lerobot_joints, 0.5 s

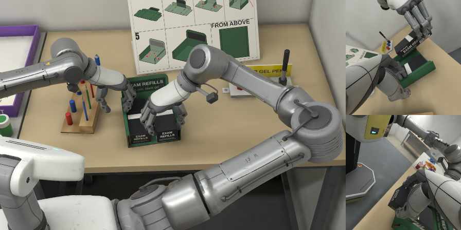R joints 50 105 -52 113 -39 65 105, 426 -336 105, 3 4 -100, 4 100 4, 52, tips 12 13 134, 25 81 135, 6 81 135, -11 81 131. L joints 96 20 -72 85 102 -54 -11, 582 -227 66, 1 -1 -100, 6 100 -1, 36, tips 14 -25 134, 25 -77 135, 7 -76 135, -12 -77 131. Torso joints 561. Base. Camera -530 -152 1107, 70 -15 -70, -24 -97 -3
{"right_j1.pos": 49.7, "right_j2.pos": 104.6, "right_j3.pos": -51.7, "right_j4.pos": 113.2, "right_j5.pos": -39.0, "right_j6.pos": 65.4, "right_j7.pos": 104.6, "right_grip.pos": 50, "right_thumb_x.pos": 12.5, "right_thumb_y.pos": 13.4, "right_thumb_z.pos": 134.1, "right_index_x.pos": 24.6, "right_index_y.pos": 81.4, "right_index_z.pos": 135.1, "right_middle_x.pos": 6.4, "right_middle_y.pos": 81.4, "right_middle_z.pos": 135.3, "right_ring_x.pos": -11.1, "right_ring_y.pos": 81.4, "right_ring_z.pos": 131.4, "left_j1.pos": 95.9, "left_j2.pos": 19.6, "left_j3.pos": -72.0, "left_j4.pos": 84.8, "left_j5.pos": 102.3, "left_j6.pos": -54.1, "left_j7.pos": -10.9, "left_grip.pos": 34, "left_thumb_x.pos": 14.3, "left_thumb_y.pos": -24.7, "left_thumb_z.pos": 134.0, "left_index_x.pos": 24.8, "left_index_y.pos": -76.5, "left_index_z.pos": 135.4, "left_middle_x.pos": 6.7, "left_middle_y.pos": -76.5, "left_middle_z.pos": 135.3, "left_ring_x.pos": -11.5, "left_ring_y.pos": -77.2, "left_ring_z.pos": 131.3, "t1.pos": 561.2, "forward.pos": 0.0, "left.pos": 0.0, "turn_left.pos": 0.0}

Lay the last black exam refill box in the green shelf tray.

{"right_j1.pos": 46.3, "right_j2.pos": 103.6, "right_j3.pos": -53.5, "right_j4.pos": 114.2, "right_j5.pos": -40.7, "right_j6.pos": 61.2, "right_j7.pos": 102.0, "right_grip.pos": 36, "right_thumb_x.pos": 11.5, "right_thumb_y.pos": 35.4, "right_thumb_z.pos": 131.1, "right_index_x.pos": 23.8, "right_index_y.pos": 70.7, "right_index_z.pos": 133.2, "right_middle_x.pos": 6.6, "right_middle_y.pos": 74.7, "right_middle_z.pos": 134.1, "right_ring_x.pos": -11.0, "right_ring_y.pos": 77.6, "right_ring_z.pos": 131.0, "left_j1.pos": 95.7, "left_j2.pos": 19.0, "left_j3.pos": -72.5, "left_j4.pos": 84.1, "left_j5.pos": 102.5, "left_j6.pos": -54.7, "left_j7.pos": -11.2, "left_grip.pos": 38, "left_thumb_x.pos": 14.1, "left_thumb_y.pos": -24.6, "left_thumb_z.pos": 134.0, "left_index_x.pos": 24.8, "left_index_y.pos": -76.5, "left_index_z.pos": 135.4, "left_middle_x.pos": 6.5, "left_middle_y.pos": -84.6, "left_middle_z.pos": 139.0, "left_ring_x.pos": -11.6, "left_ring_y.pos": -77.1, "left_ring_z.pos": 131.3, "t1.pos": 560.7, "forward.pos": 0.0, "left.pos": 0.0, "turn_left.pos": 0.0}
